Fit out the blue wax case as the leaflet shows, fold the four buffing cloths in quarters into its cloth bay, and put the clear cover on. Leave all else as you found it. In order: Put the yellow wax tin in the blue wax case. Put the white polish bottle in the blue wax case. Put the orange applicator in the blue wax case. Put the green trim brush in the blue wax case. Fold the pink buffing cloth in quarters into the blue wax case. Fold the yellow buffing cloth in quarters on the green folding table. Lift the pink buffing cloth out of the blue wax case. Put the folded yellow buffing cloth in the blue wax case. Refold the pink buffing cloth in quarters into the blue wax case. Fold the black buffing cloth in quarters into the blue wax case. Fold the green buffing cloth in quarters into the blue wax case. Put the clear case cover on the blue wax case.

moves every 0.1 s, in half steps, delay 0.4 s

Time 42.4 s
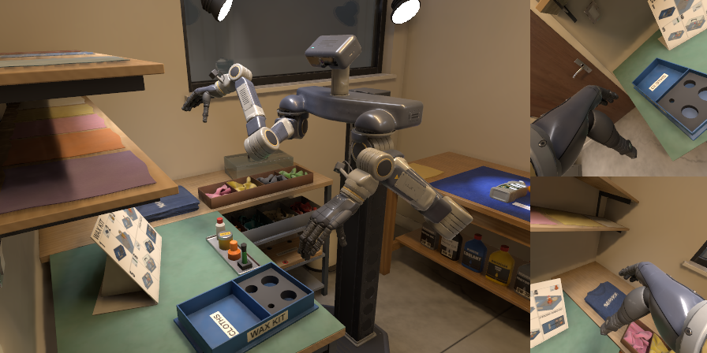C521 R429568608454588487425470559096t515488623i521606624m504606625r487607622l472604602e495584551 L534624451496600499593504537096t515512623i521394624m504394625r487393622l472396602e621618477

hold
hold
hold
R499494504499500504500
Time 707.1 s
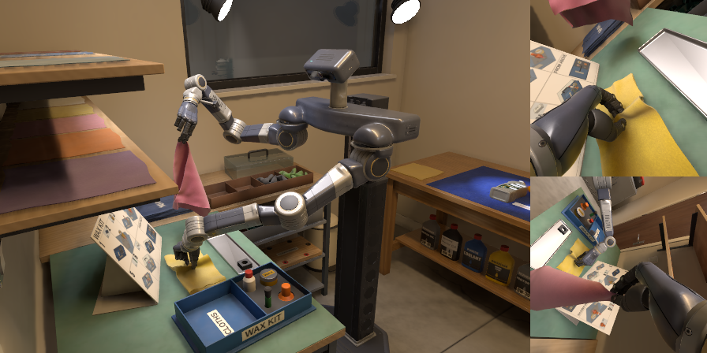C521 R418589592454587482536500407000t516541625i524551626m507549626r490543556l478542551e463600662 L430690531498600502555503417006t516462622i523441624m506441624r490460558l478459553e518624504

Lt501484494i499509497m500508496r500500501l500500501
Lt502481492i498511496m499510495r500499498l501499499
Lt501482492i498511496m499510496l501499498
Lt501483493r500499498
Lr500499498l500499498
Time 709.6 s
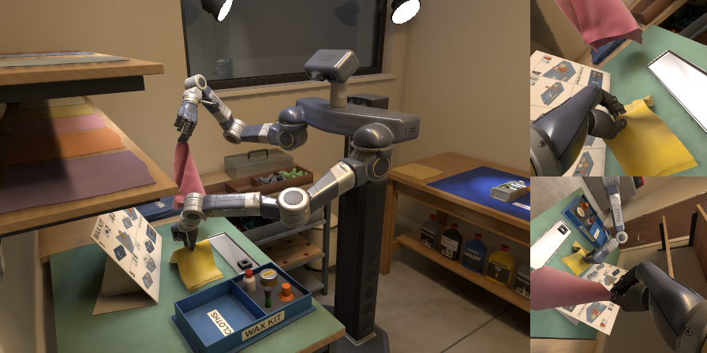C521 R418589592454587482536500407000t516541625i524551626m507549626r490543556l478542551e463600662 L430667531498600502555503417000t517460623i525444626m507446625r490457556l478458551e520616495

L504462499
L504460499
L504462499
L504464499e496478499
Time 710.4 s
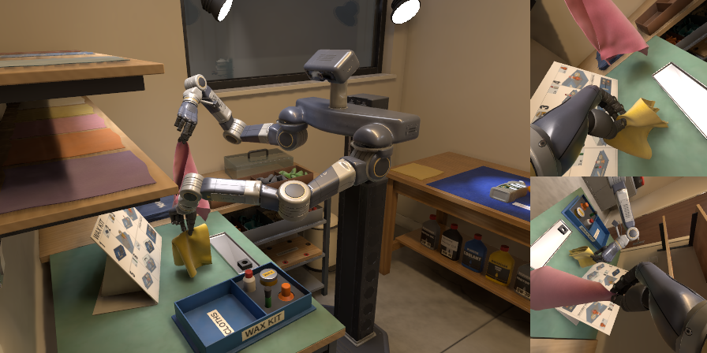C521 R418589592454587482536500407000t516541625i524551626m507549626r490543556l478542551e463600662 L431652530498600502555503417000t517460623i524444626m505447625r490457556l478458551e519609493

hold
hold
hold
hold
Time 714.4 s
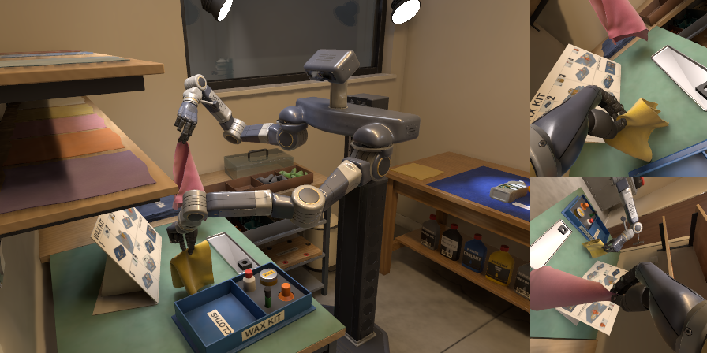C521 R418589592454587482536500407000t516541625i524551626m507549626r490543556l478542551e463600662 L438655497496600505559506419000t517460623i524444626m505447625r490457556l478458551e529610481

L527506469505500503500
L527506467505500503500
L527508467505500503500
L527510467505500503500
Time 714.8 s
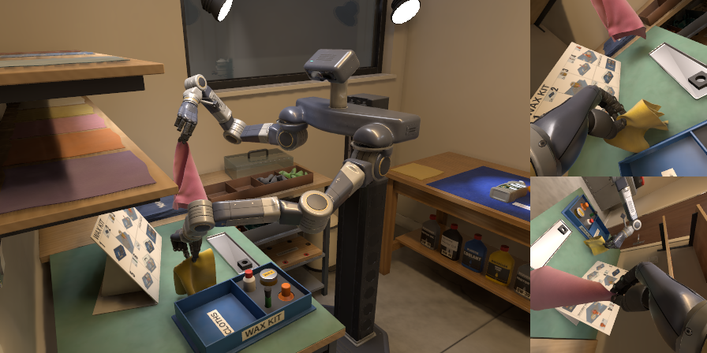C521 R418589592454587482536500407000t516541625i524551626m507549626r490543556l478542551e463600662 L442656490494600508559510419000t517460623i524444626m505447625r490457556l478458551e533613478

L527512467504500503500e519504487
L527514469504500503500
L525516468
L524518470502500502500
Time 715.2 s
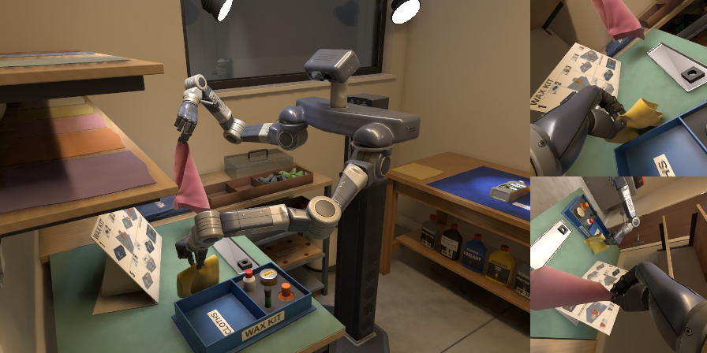C521 R418589592454587482536500407000t516541625i524551626m507549626r490543556l478542551e463600662 L448658483492599512558514420000t517460623i524444626m505447625r490457556l478458551e538616475

L526520472504500503500
L526520472
L524520470502500500500
L524518470502500502500
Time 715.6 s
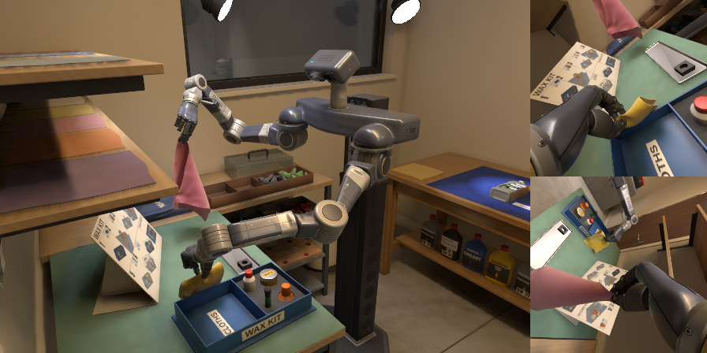C521 R418589592454587482536500407000t516541625i524551626m507549626r490543556l478542551e463600662 L452662476490599514558517420000t517460623i524444626m505447625r490457556l478458551e542618472

L524518470
L526518472502500500500
L526516471
L524516470
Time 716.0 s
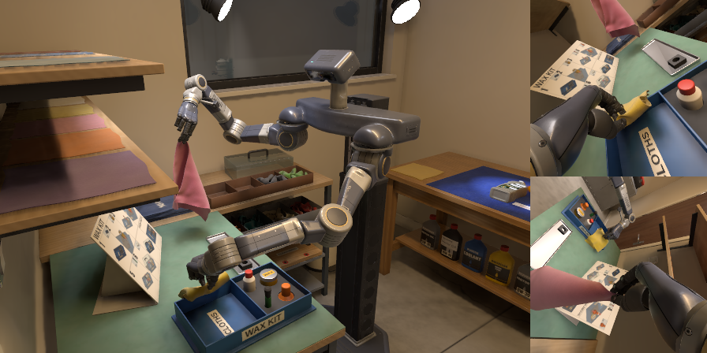C521 R418589592454587482536500407000t516541625i524551626m507549626r490543556l478542551e463600662 L457667470489598516558519421000t517460623i524444626m505447625r490457556l478458551e544620472

L524516472
L524516472
L524518472
L523520474
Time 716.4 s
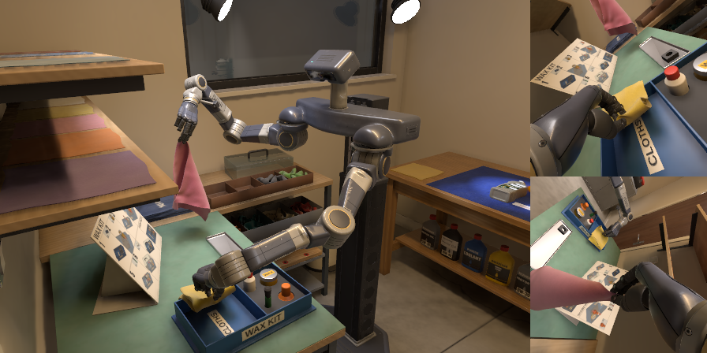C521 R418589592454587482536500407000t516541625i524551626m507549626r490543556l478542551e463600662 L462671463489598517558520421000t517460623i524444626m505447625r490457556l478458551e545621471

L523522476496500499500
L520524480495500497500
L517522485
L512514492498500500500
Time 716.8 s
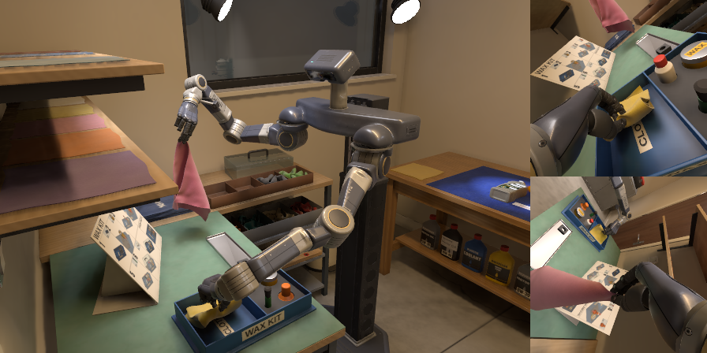C521 R418589592454587482536500407000t516541625i524551626m507549626r490543556l478542551e463600662 L466675457489598517558520421000t517460623i524444626m505447625r490457556l478458551e544620472

L509506498498500500500
hold
hold
hold
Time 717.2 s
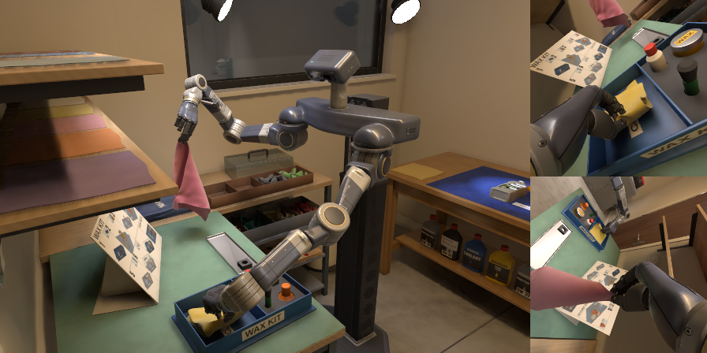C521 R418589592454587482536500407000t516541625i524551626m507549626r490543556l478542551e463600662 L469680453490598514558517420000t517460623i524444626m505447625r490457556l478458551e541619473

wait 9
L506500501500498500500
L509502498500494500500
L509506494500492500500
L509510494498492500500
L509510494498494500500
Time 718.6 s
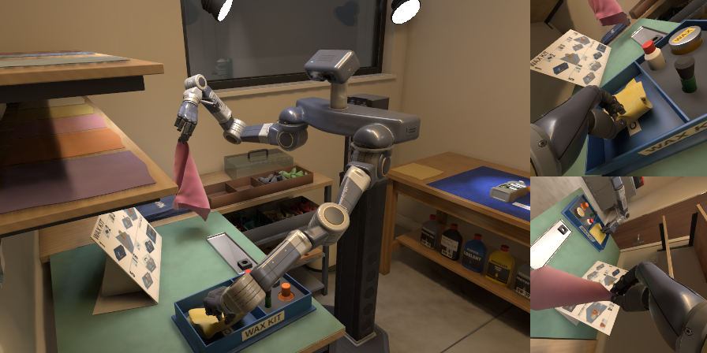C521 R418589592454587482536500407000t516541625i524551626m507549626r490543556l478542551e463600662 L470680453490599514558517420000t517460623i524444626m505447625r490457556l478458551e542619473

L509512496498496498500
L506508499498498498500
L504504501498498500500
L504502501
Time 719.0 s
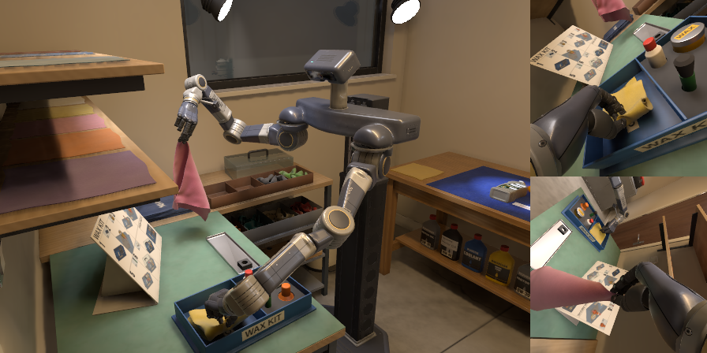C521 R418589592454587482536500407000t516541625i524551626m507549626r490543556l478542551e463600662 L471683451490599512563516424000t517460623i524444626m505447625r490457556l478458551e546622471

hold
hold
hold
Lt501481492i497512495m500509495l500500501
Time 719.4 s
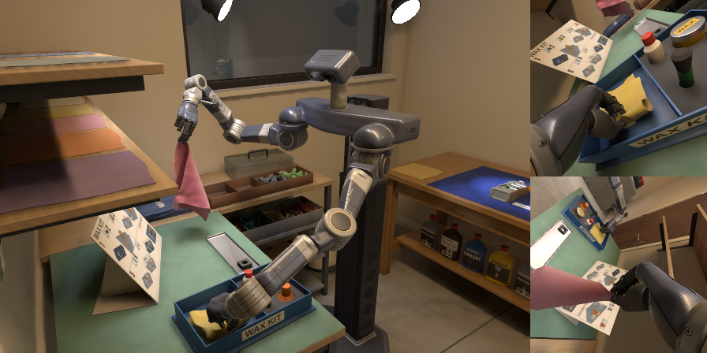C521 R418589592454587482536500407000t516541625i524551626m507549626r490543556l478542551e463600662 L471684451491599511564515424000t517460623i524444626m505447625r490457556l478458551e546623471

Lt500492497i499504498m501501498r500502504l501502502
Lt499506500i500495499m501492500r500504506l501501504
Lt499511501i500492499m501489500r500502505l500502504
Lt498512502i500492500m501490501r500500503l500501503
Lm501495501r500500502
Lt500502500i500499500m500499500r500500502l500500502
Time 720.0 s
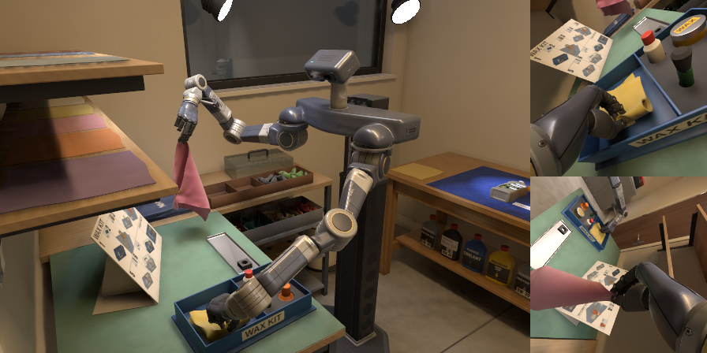C521 R418589592454587482536500407000t516541625i524551626m507549626r490543556l478542551e463600662 L471684450491599511564515424003t516461623i524443625m506444625r490459560l479459553e546623471

Lr500500502
Li500501500r500500502l500500502
Lr500500502
Ll501500501
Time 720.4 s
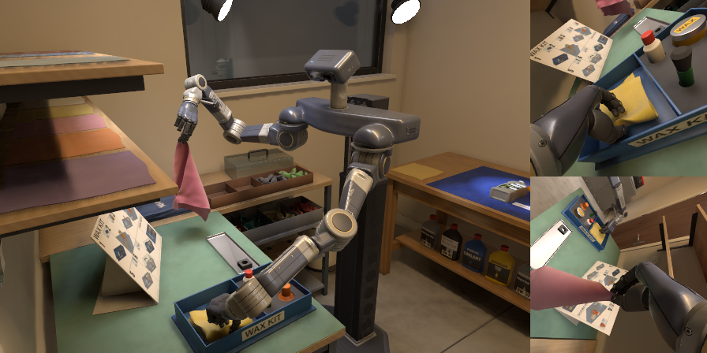C521 R418589592454587482536500407000t516541625i524551626m507549626r490543556l478542551e463600662 L471684450491599511564515424021t515471624i524436625m506435625r490460564l478460557e546623471

Ll501500501
hold
hold
Ll500501501
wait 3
L504492503
L504484503
L504480501e504488493
L504476501
L504474501
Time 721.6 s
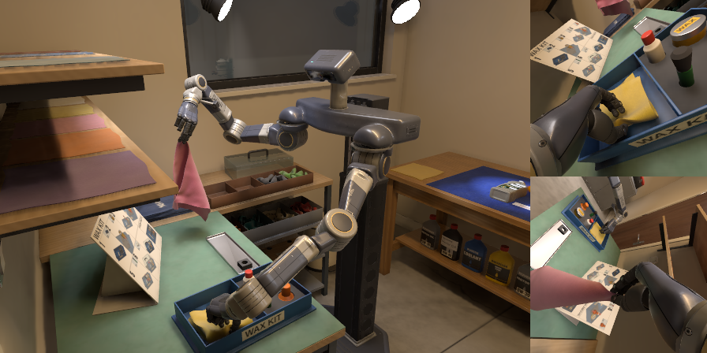C521 R418589592454587482536500407000t516541625i524551626m507549626r490543556l478542551e463600662 L471684451491599511564515424020t515471624i524436625m506435625r490460566l479461560e547623471

L504476503
L504482503
L504488503
L504492501
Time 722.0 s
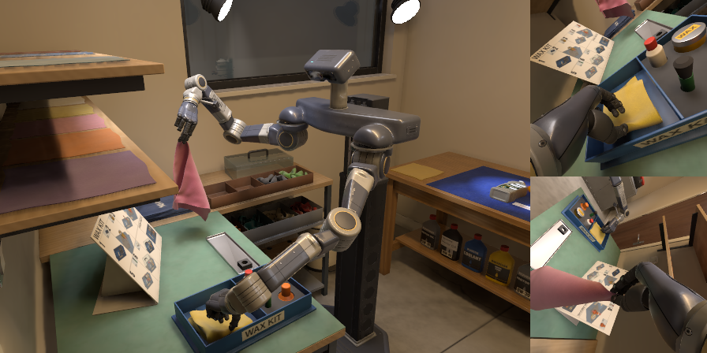C521 R418589592454587482536500407000t516541625i524551626m507549626r490543556l478542551e463600662 L472679450491599511564514424020t515471624i524436625m506435625r490460566l479461560e549621469

hold
hold
hold
L502500511498502498500t500499500
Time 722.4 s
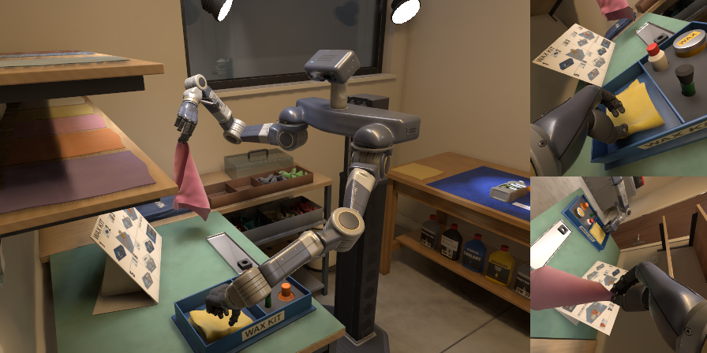C521 R418589592454587482536500407000t516541625i524551626m507549626r490543556l478542551e463600662 L472676450491599511564515424020t515471624i524436625m506435625r490460566l479461560e550621468

L502500519496502497500t501491498i499504499m500504499r500500499l500499498
L503502525496502497500t500498500i500501500m500501500r500499500l501500500
L502502529496504497500t501490498i499505499m500505499r500500498l501500499
L502500533495504497500t499502501i500500501m500501501r500500501l500500501
L502500533495504497500t500496499i500502499m500503499r500500499l500500499
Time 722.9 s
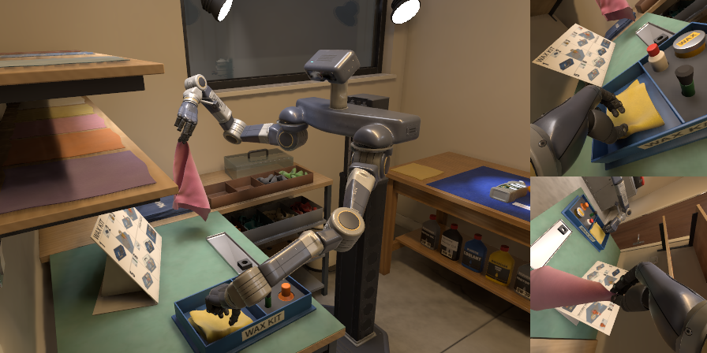C521 R418589592454587482536500407000t516541625i524551626m507549626r490543556l478542551e463600662 L472677452492599510563513424018t516469624i524437625m506436625r490460566l478461559e552621468

L502502533495504497500t499505502i501498501m500499501r500500501l500500501
L502502531495504497500t499503501i501499500
L502502531496504497500i500499501
L502504533497504495500t500501500
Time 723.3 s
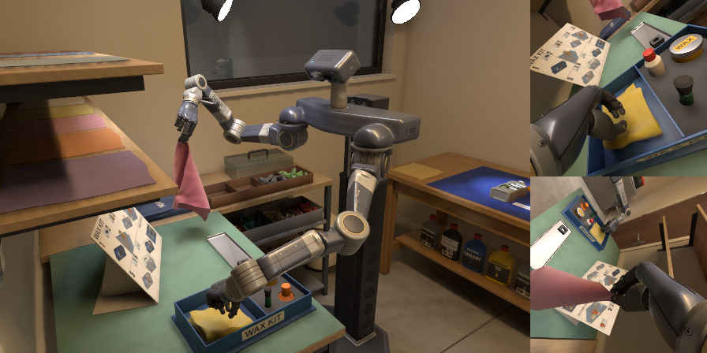C521 R418589592454587482536500407000t516541625i524551626m507549626r490543556l478542551e463600662 L472677458494600507562509422010t516464623i523439625m506439625r490460565l479461559e555624468

L502510533
L500514531e504506503
L501516525
L502516521
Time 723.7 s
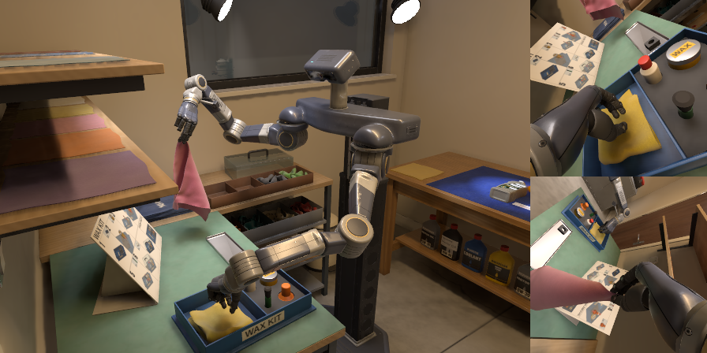C521 R418589592454587482536500407000t516541625i524551626m507549626r490543556l478542551e463600662 L472678464497600504559504420014t515467624i524438625m506439625r490460566l479461560e557626468

L503522517
L504524513
L503520507
L502514502
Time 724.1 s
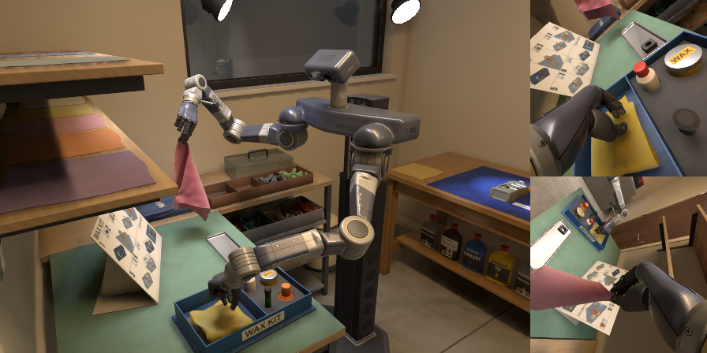C521 R418589592454587482536500407000t516541625i524551626m507549626r490543556l478542551e463600662 L471681470498600503559503419014t515468624i523439626m506439625r490460566l479461560e558628468

L502506502
hold
hold
L499504504
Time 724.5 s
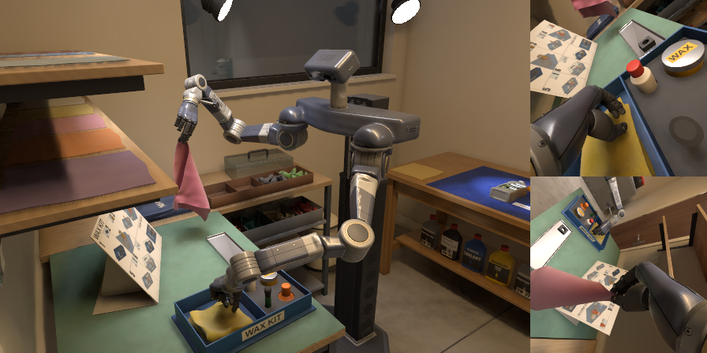C521 R418589592454587482536500407000t516541625i524551626m507549626r490543556l478542551e463600662 L471686473498600503559503419014t515468624i523439625m506439625r490460566l479461560e558630470

L496502507
L496502509i501499500
L494502509
L494502511t500498500m501498501
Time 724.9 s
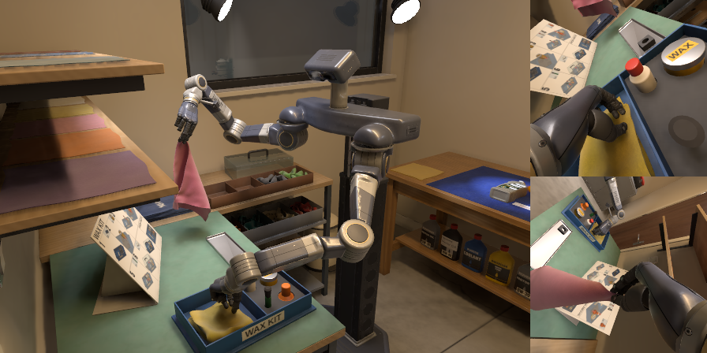C521 R418589592454587482536500407000t516541625i524551626m507549626r490543556l478542551e463600662 L471686473498600503559503419014t515468624i523439625m506439625r490460566l479461560e558630470

L494502511t500497500
L494502511i500498500m501497501
L494502509t500495499m500497501
L496502509i500498501
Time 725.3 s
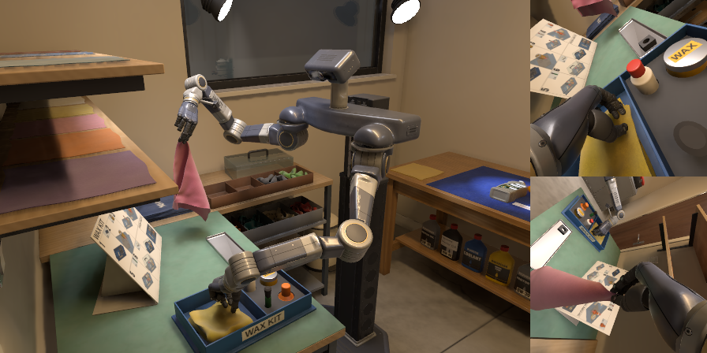C521 R419589592454587482536500407000t516541625i524551626m507549626r490543556l478542551e463600662 L470686474499600503559503419015t515470625i524440625m506440625r490460566l479461560e557630470

L496502507t500494498m500497501
hold
L499502504t500495499m500497501
hold
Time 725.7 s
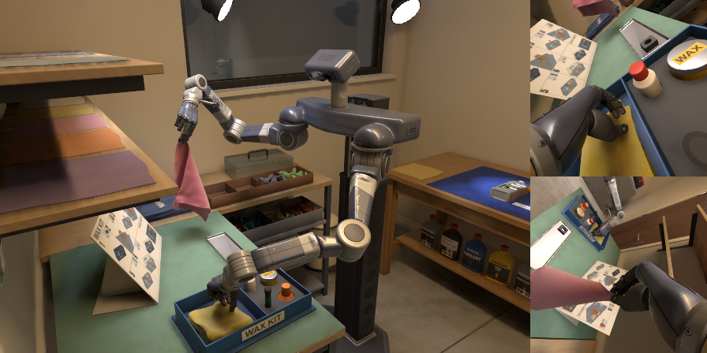C521 R419589592454587482536500407000t516541625i524551626m507549626r490543556l478542551e463600662 L469686475499600503559503419016t515470625i524438625m507439625r490460566l479461560e556630470

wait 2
R502500500 L501498504
Re502498500 L501488504t500498499e496484499
R502500500e504496503 L500478502e496472501
Re505494505 L502470500i500500499m500499501e496466501
Re507494504 L504466501t500502501i500501500m500502500e498466502
